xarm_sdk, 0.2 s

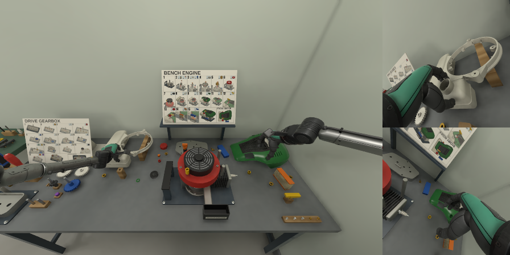R 497 -331 273, -1 0 -100, 100 0 -1, 59, tips 15 10 125, 24 84 126, 6 84 126, -10 40 66, -21 39 59. L 613 441 107, 29 13 -95, -88 -35 -32, 50, tips 15 -14 124, 24 -79 125, 6 -79 125, -10 -43 56, -22 -42 51. Base. Head 0 35. Camera 96 0 699, 80 0 -59, 0 -100 0
right.set_servo_cartesian([497.5, -330.8, 272.5, -179.6, -0.1, 90.1])
right.set_gripper_position(521)
right.move_thumb(14.9, 9.9, 124.5)
right.move_index(23.8, 83.6, 125.7)
right.move_middle(6.2, 83.9, 125.7)
right.move_ring(-9.9, 40.3, 66.1)
right.move_little(-21.2, 39.4, 59.1)
left.set_servo_cartesian([613.2, 441.3, 107.4, -161.4, 0.8, -68.2])
left.set_gripper_position(442)
left.move_thumb(14.7, -14.2, 124.1)
left.move_index(24.0, -78.8, 125.4)
left.move_middle(5.7, -79.4, 125.3)
left.move_ring(-9.8, -43.2, 55.6)
left.move_little(-21.9, -42.1, 50.7)
base.move(0.0, 0.0, 0.0)
head.move(0.1, 35.5)

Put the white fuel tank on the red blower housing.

right.set_servo_cartesian([497.2, -330.8, 272.8, -179.7, -0.1, 90.1])
right.set_gripper_position(524)
right.move_thumb(14.6, 9.9, 124.6)
right.move_index(24.0, 84.2, 125.6)
right.move_middle(6.1, 84.1, 125.7)
right.move_ring(-9.9, 40.4, 66.0)
right.move_little(-21.4, 39.5, 58.9)
left.set_servo_cartesian([612.7, 442.0, 113.0, -161.2, 0.8, -68.1])
left.set_gripper_position(311)
left.move_thumb(18.8, -51.0, 114.1)
left.move_index(21.8, -58.5, 121.3)
left.move_middle(5.4, -60.2, 120.1)
left.move_ring(-9.9, -43.5, 55.5)
left.move_little(-21.2, -41.3, 51.4)
base.move(0.0, -0.1, 0.0)
